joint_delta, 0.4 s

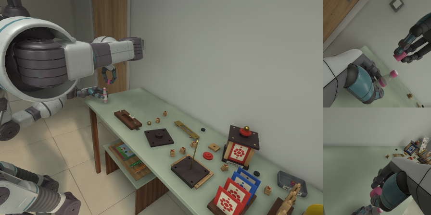R joints 112 -3 -101 80 -107 112 -26, 686 177 170, 3 2 -100, 31 -95 -1, 17, tips 21 37 153, 35 73 155, 9 75 154. L joints 17 14 10 105 85 -53 15, 638 189 57, 16 -97 -17, -99 -17 1, 20, tips 22 -37 153, 33 -77 154, 10 -78 154. Torso joints 482. Base. Camera -213 -753 649, 78 41 -47, 51 -86 10

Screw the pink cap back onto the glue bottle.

R533519478575488459434485t502512497i498493497m500496498 L500500500499500500500485t502474491i498514495m499512495
